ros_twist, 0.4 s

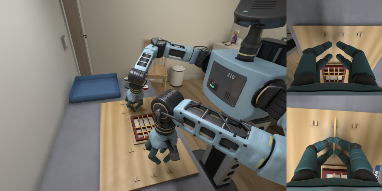R 502 -161 42, 3 -34 -94, -100 -8 0, 0, tips 19 -8 130, 19 5 131, -19 7 131, -19 -10 131. L 470 194 81, 0 -2 -100, 100 0 0, 9, tips 19 13 131, 19 -13 131, -19 -13 131, -19 13 131. Base. Camera 601 464 518, -20 -81 -55, -97 23 2

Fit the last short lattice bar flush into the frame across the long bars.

right_twist: {linear: {x: -0.013, y: 0.080, z: 0.056}, angular: {x: 0.00, y: 0.00, z: 1.10}}
right_gripper: {position: 0.000}
right_thumb: {thumb_x: 0.000, thumb_y: 0.000, thumb_z: 0.000}
right_index: {index_x: 0.000, index_y: 0.000, index_z: -0.002}
right_middle: {middle_x: 0.000, middle_y: 0.000, middle_z: 0.000}
right_ring: {ring_x: 0.000, ring_y: 0.000, ring_z: 0.000}
left_twist: {linear: {x: 0.000, y: 0.000, z: 0.000}, angular: {x: 0.00, y: 0.00, z: 0.00}}
left_gripper: {position: 0.009}
left_thumb: {thumb_x: 0.000, thumb_y: 0.000, thumb_z: 0.000}
left_index: {index_x: 0.000, index_y: 0.000, index_z: 0.000}
left_middle: {middle_x: 0.000, middle_y: 0.000, middle_z: 0.000}
left_ring: {ring_x: 0.000, ring_y: 0.000, ring_z: 0.000}
cmd_vel: {linear: {x: 0.000, y: 0.000}, angular: {z: 0.000}}
